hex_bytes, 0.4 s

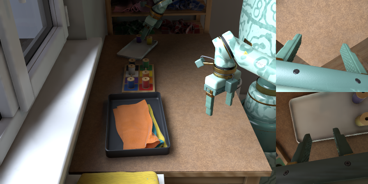R 19 614 1479, -41 90 17, 41 1 91, 45. L 248 588 811, 1 100 0, 82 -1 57, 80. Base. Camera 715, -1 54 84, 100 3 0

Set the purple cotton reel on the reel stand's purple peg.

97CB0590573580099898680080080080080080045F800800800
